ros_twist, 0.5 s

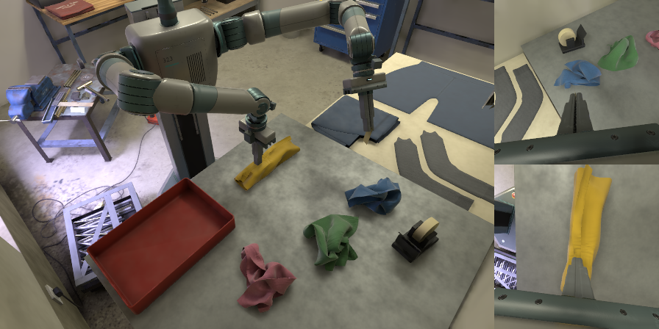R 510 87 58, -1 0 -100, 97 24 0, 0. L 688 407 193, 55 -16 -82, -19 -98 6, 2. Base. Camera 1195 -299 887, -61 30 -73, 49 87 -5

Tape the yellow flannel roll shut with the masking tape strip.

right_twist: {linear: {x: 0.047, y: -0.087, z: 0.000}, angular: {x: 0.00, y: -0.01, z: -0.18}}
right_gripper: {position: 0.000}
left_twist: {linear: {x: 0.000, y: 0.000, z: 0.000}, angular: {x: 0.00, y: 0.00, z: 0.00}}
left_gripper: {position: 0.000}
cmd_vel: {linear: {x: -0.036, y: -0.009}, angular: {z: 0.184}}
